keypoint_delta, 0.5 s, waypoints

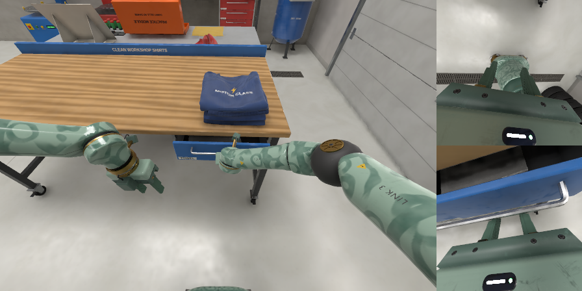R 48 614 468, 2 77 64, 100 0 -3, 39. L -201 476 246, 21 98 1, 97 -21 -12, 50. Base. Head 0 49. Camera 1337, 0 75 66, 100 0 0

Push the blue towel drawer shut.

R499501514502498503493498506 L500500501500501499500501499 B500500500 E500500
